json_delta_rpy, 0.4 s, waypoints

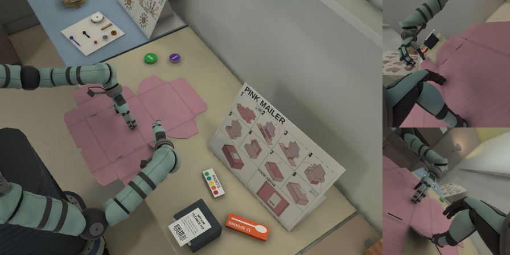R 581 -155 76, 18 44 -88, 33 82 47, 46, tips 12 9 104, 18 67 105, 3 68 105. L 526 20 12, 1 -3 -100, -14 99 -3, 81, tips 13 11 102, 18 -89 104, 4 -90 105. Base. Camera 289 -825 1207, 30 47 -83, 84 -54 0

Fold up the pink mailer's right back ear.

{"right": {"position": {"x": 0.3, "y": -18.0, "z": -10.0}, "rotation": {"roll": 4.7, "pitch": -1.5, "yaw": 1.6}, "grip": 0.40, "thumb": {"thumb_x": 6.6, "thumb_y": 14.0, "thumb_z": -1.0}, "index": {"index_x": 0.0, "index_y": -0.1, "index_z": 0.4}, "middle": {"middle_x": -0.1, "middle_y": 0.7, "middle_z": 0.2}}, "left": {"position": {"x": -0.8, "y": 0.8, "z": -14.6}, "rotation": {"roll": 0.5, "pitch": 0.7, "yaw": 0.2}, "grip": 0.91, "thumb": {"thumb_x": 1.0, "thumb_y": -6.0, "thumb_z": 1.0}, "index": {"index_x": -0.1, "index_y": -0.6, "index_z": -0.1}, "middle": {"middle_x": 0.6, "middle_y": -0.2, "middle_z": 1.2}}, "base": {"forward": -0.2, "left": 0.0, "turn_left": 0.0}}
